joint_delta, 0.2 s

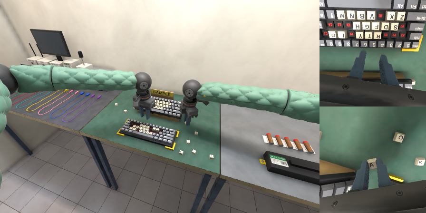R joints 85 33 -94 105 -97 85 138, 738 -40 43, 0 0 -100, -91 -42 0, 16. L joints 95 48 -103 112 89 -80 43, 715 191 72, -1 0 -100, 37 93 0, 28. Torso joints 604. Camera 150 15 577, 79 13 -60, 16 -99 0

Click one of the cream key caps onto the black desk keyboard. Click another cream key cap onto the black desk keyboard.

R512470502519511510467484 L509523493465507503378500 T497
